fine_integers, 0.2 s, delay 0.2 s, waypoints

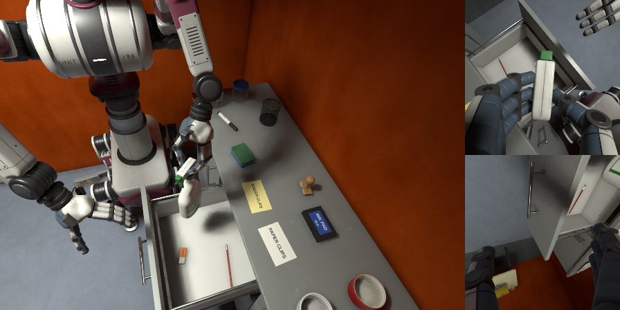R 602 -76 291, 38 44 -81, -22 90 39, 126, tips 0 -75 145, 23 74 147, 0 74 147, -23 74 147. L 518 191 420, 37 -34 -86, -67 -74 0, 18, tips 0 19 144, 23 -17 146, 0 -17 146, -23 -17 146. Camera 973 130 1026, -58 25 -77, 31 95 8
60152,-7597,29055,-1838,26372,6048,12610,0,-7534,14507,2303,7367,14672,0,7368,14672,-2303,7369,14672,51770,19108,41951,26750,-10306,7227,1801,0,1861,14375,2303,-1696,14628,0,-1710,14622,-2303,-1722,14623

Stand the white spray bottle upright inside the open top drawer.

63643,-9792,20055,-2325,24603,7486,12610,0,-7528,14510,2303,7360,14675,0,7360,14675,-2303,7360,14675,51772,19107,31951,26770,-10270,7222,430,0,-723,13087,2303,-240,14088,0,-244,14090,-2303,-247,14091
